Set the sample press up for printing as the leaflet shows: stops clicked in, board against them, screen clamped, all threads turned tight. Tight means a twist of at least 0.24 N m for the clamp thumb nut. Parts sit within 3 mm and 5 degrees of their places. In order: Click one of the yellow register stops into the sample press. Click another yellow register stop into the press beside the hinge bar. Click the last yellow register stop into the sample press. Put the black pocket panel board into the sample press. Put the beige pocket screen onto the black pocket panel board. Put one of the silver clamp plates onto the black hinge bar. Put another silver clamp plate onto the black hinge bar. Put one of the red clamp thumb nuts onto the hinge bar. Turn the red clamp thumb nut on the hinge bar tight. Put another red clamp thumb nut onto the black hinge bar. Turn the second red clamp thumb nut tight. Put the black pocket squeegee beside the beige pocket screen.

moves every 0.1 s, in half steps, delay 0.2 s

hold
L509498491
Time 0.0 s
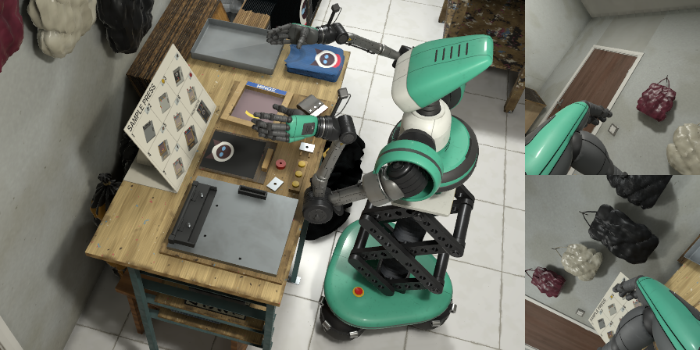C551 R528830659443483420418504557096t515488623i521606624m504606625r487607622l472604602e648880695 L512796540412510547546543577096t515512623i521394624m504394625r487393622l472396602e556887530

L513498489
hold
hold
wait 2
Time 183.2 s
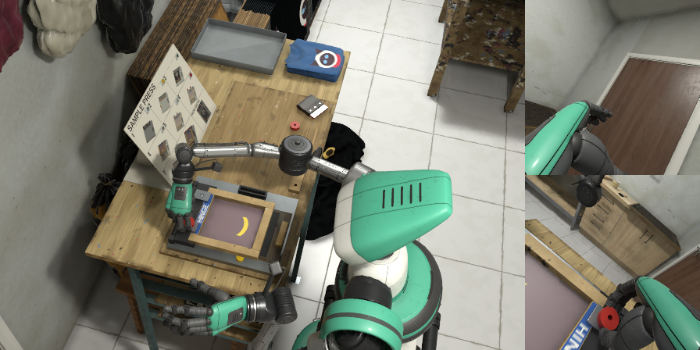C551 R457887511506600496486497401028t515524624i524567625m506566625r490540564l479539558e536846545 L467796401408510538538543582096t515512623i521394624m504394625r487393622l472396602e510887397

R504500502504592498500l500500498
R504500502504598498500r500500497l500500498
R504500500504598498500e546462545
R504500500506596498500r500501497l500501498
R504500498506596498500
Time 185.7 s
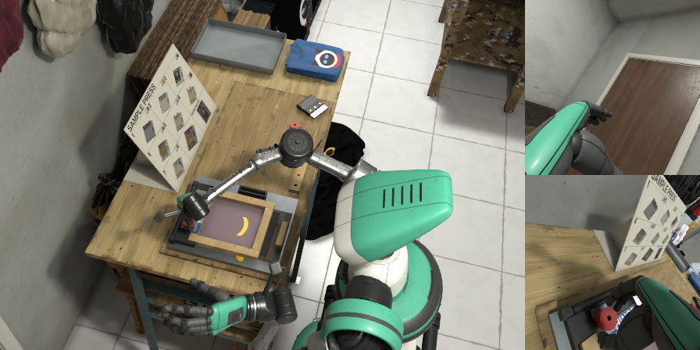C551 R457887511506600496467506594039t515519624i524573626m505573626r490541557l478541552e533828536 L467796401408510538538543582096t515512623i521394624m504394625r487393622l472396602e511887397

R502500500494394502500m500499500r500500504l501498503
R500500502492396503500r500500502e549526566
R500500502492398503500m500499500r500500502l500500502
R500502502494402502500
R498502504494404502500
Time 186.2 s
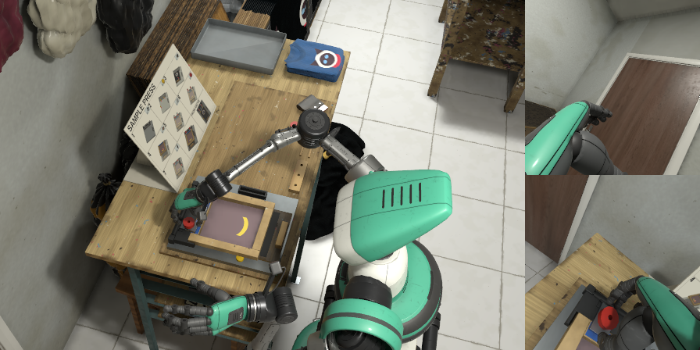C551 R458887511506600497401506516044t515517624i524576626m506577625r490540565l479538558e547830557 L467796401408510538538543582096t515512623i521394624m504394625r487393622l472396602e510887397

R498502504492406503500l500501501e503538508
R498502502492404501500
R498500500494402500500
R498504500494400500500t500505500i500495500m500495500
R496502500494402502500i500494500
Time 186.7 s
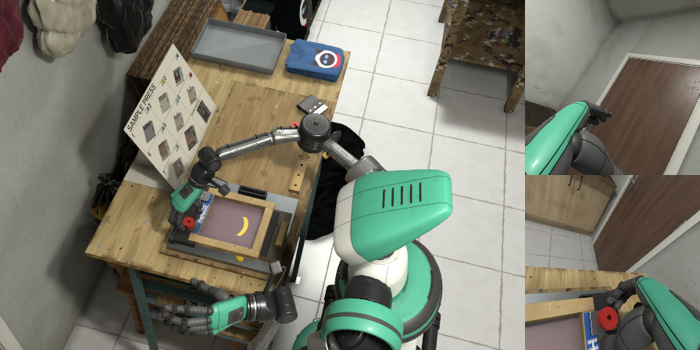C551 R457886511506600497426502433044t515517624i524576626m506576625r490540566l478539559e549840562 L468796402408510538538543582096t515512623i521394624m504394625r487393622l472396602e510887397

R498502498494412502500t500505500i500494500m500495500
R502504498496446500500t500504500i500494500m500495500
R502506498t500504500i500494500m500495500
Rt500499500i500494500m500495500
Rt500499500i500499500m500494500
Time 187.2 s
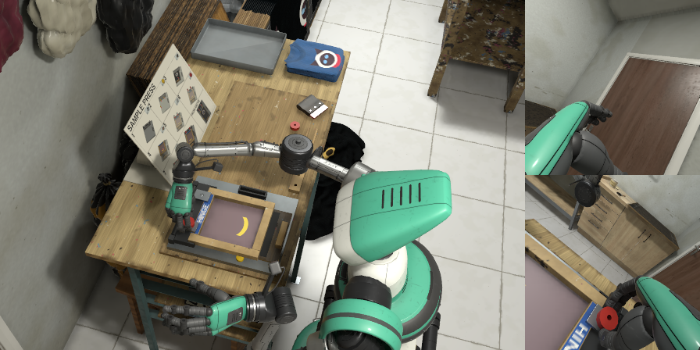C551 R457887511505600496486496401031t515523625i524568626m506569626r490540566l478539559e536846546 L467796401408510538538543582096t515512623i521394624m504394625r487393622l472396602e510887397

Rt501508499i499495499m500497499
Rt502521495i498490497m500493497r500501498l501500498
R502502502500508500500t503530490i498485495m500489494r500500497
R502502502502544500500t503530490i498484495m500488494r500500497l501500497e534494553
R502502502504580498500r500500497
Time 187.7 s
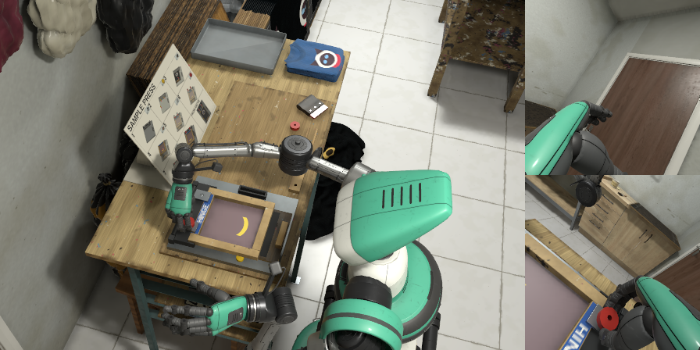C551 R457887511506600496485497401027t514524624i524566626m506566625r490541565l479539558e536846545 L467796401408510538538543582096t515512623i521394624m504394625r487393622l472396602e510887397

R504500502504596498500t504528491m499488495r500500497l500500498
R504500502504598498500t505528491r500500497l500500498e555468558
R504500500506598498500t506528491m499487495r500500497l500501498
R504500500506596498500
R504500498506596500500t507528490r500501497l500501498
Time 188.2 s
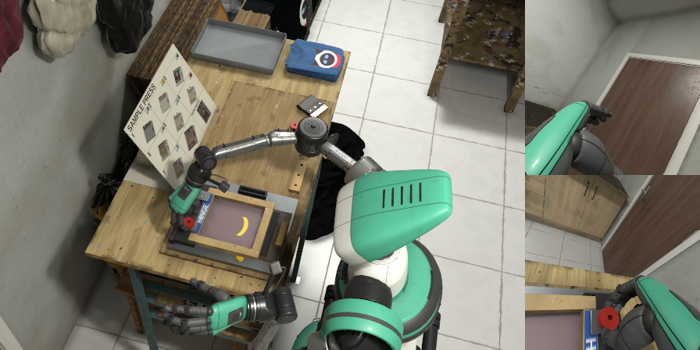C551 R457888511506600496422502437026t513525624i525566626m506566625r490540560l479539555e548842560 L467796401408510538538543582096t515512623i521394624m504394625r487393622l472396602e510887397

R504500498506598498500e495450484
R504498498506600498500
R504498496506604496500r500501499l500501498
R504498496506608496500e449472434
R502498494508608495500
